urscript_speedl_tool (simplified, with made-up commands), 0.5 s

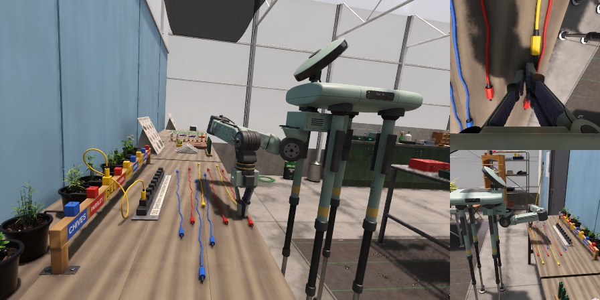R 85 333 762, 1 100 -2, 95 0 32, 2. Base. Camera 1174, 1 16 99, 100 -8 0

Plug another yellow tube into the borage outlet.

speedl(in_tool([0.000, 0.000, 0.002, 0.00, 0.01, 0.00]), a=5)
rq_move(212)
set_base([0.000, 0.000, 0.000])
